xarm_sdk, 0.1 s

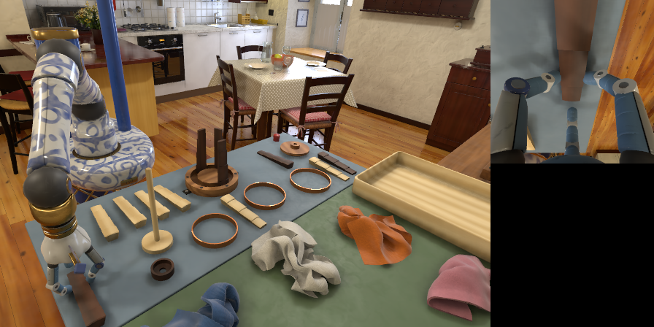R 558 -223 18, -4 0 -100, -48 -87 2, 55, tips 0 -25 147, 21 13 146, -50 29 147. Base. Camera 1155 -274 598, -65 59 -49, 66 75 4
arm.set_servo_cartesian([558.1, -223.4, 17.5, 178.7, 2.2, -29.1])
arm.set_gripper_position(332)
arm.move_thumb(0.0, -25.2, 146.9)
arm.move_index(20.6, 13.1, 146.3)
arm.move_middle(-49.9, 29.0, 146.8)
base.move(0.0, 0.0, 0.0)

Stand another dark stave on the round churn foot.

arm.set_servo_cartesian([555.8, -223.6, 34.2, 179.7, 0.7, -29.0])
arm.set_gripper_position(246)
arm.move_thumb(0.0, -20.2, 145.1)
arm.move_index(15.9, 7.1, 144.0)
arm.move_middle(-50.3, 29.0, 146.2)
